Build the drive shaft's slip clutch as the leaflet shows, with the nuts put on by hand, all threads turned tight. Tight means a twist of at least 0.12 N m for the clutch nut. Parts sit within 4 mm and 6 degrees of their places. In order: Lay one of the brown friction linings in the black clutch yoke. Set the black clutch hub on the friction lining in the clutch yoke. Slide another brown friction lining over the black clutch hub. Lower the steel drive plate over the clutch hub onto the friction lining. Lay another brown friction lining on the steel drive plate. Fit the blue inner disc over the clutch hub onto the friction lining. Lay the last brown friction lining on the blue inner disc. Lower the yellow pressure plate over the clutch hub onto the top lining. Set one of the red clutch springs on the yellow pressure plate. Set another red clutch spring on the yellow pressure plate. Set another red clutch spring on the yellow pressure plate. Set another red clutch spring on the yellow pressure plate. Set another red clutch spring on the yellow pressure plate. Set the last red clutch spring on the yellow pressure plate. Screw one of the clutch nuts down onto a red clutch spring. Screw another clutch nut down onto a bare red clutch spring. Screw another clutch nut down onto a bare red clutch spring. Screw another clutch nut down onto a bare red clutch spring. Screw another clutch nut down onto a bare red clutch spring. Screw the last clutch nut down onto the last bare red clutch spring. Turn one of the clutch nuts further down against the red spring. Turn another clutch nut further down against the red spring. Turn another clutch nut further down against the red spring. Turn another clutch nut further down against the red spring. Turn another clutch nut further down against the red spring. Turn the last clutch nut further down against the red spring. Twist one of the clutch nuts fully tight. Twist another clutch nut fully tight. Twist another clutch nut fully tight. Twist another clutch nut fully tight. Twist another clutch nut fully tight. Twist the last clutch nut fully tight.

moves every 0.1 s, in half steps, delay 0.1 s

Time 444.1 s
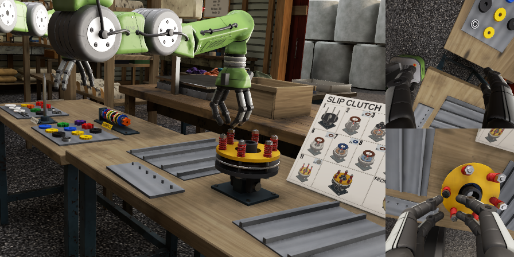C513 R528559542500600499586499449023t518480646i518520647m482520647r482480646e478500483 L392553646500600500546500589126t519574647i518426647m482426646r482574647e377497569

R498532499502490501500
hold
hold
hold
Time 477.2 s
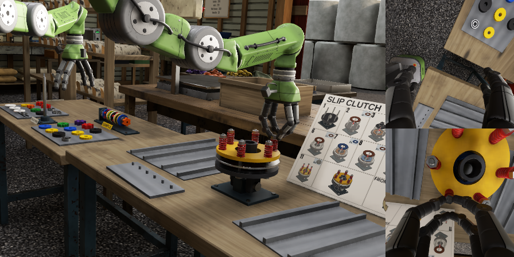C513 R562565537500600500430500572010t517487646i518512646m482504645r482495645e501507490 L392553646500600500546500589126t519574647i518426647m482426646r482574647e377497569

R501498494500524500500
R500498496500516500500
hold
hold
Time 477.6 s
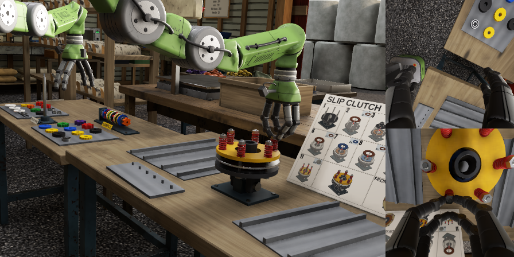C513 R562565537500600500440500580010t517486646i518513646m482504645r482495645e501508489 L392553646500600500546500589126t519574647i518426647m482426646r482574647e377497569

R499498497500500500500t502525487i499465479m500468478r500532479
R498498499t501509496i500486495m500488494r500512494
R498498499501498498500t500499500i500500501m500500501r500500501
R498498499501496498500t500499500i500501500m500501500r500499500
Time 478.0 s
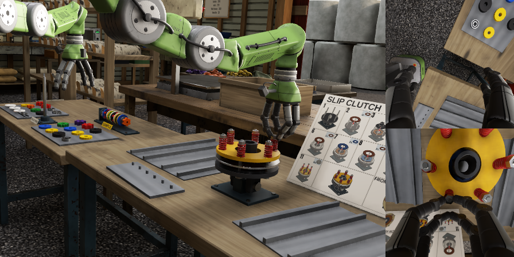C513 R562565537500600500440500580012t517485646i518513647m482505645r482495645e501508489 L392553646500600500546500589126t519574647i518426647m482426646r482574647e377497569

R498498499500494500500t500499499i500501499m500501499r500499499
R498496499500494500500t500498500i500501499m500501499r500499499
R498492499500496500500t500495500i500505500m500507500r500493500
R497486498500496500500t501494501i500505500m500511501r500489501
